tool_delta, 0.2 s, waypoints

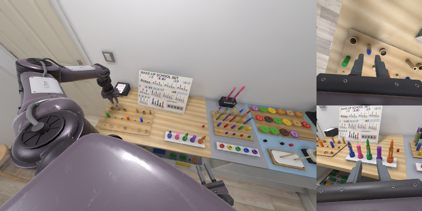R 225 623 75, -17 22 96, 99 0 17, 33. L -342 648 525, 0 100 -1, 99 0 16, 26. Base. Head 34 53. Camera 766, 0 80 60, 100 0 0

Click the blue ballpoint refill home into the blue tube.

R500500500 L501498504500500500500 B500500500
